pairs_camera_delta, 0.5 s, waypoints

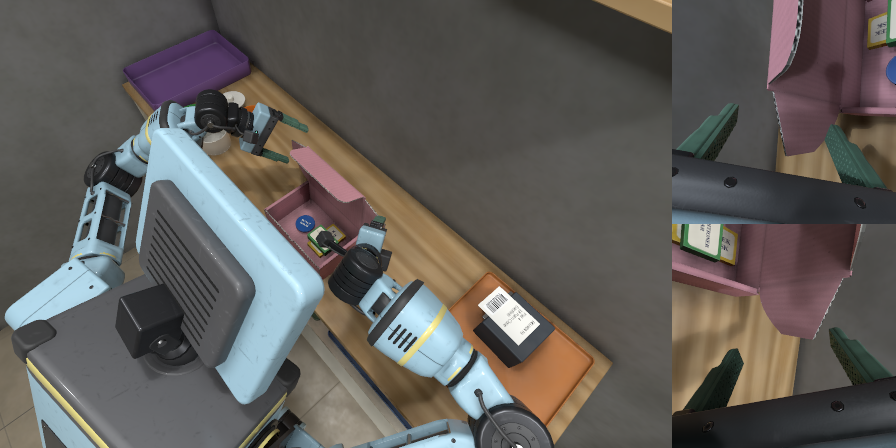R 84 37 792, 25 -24 94, 22 -93 -29, 90. L -108 -203 915, 80 22 55, -54 66 52, 90. Base. Camera 890, -1 -52 -85

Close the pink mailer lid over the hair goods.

R: position x=+49 y=-33 z=-2 rotation rx=+0.1 ry=+7.1 rz=+12.2 | L: position x=-13 y=-43 z=+37 rotation rx=+7.7 ry=-13.2 rz=-4.0 | base forward=+0 left=+0 turn_left=+0.0
